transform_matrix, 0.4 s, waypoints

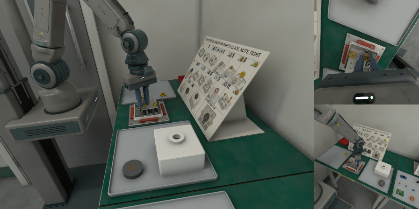R 433 -161 80, 0 0 -100, -90 -44 0, 17. Base. Camera 447 -750 376, 6 88 -47, 99 -11 -9
matrix: 0.444 -0.896 0.004 0.433 -0.896 -0.444 -0.003 -0.161 0.004 -0.003 -1.000 0.080; gripper: 0.017
base: 0.000 0.000 0.000

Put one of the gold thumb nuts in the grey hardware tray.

matrix: 0.045 -0.999 0.005 0.456 -0.999 -0.045 -0.005 -0.183 0.006 -0.005 -1.000 0.101; gripper: 0.000
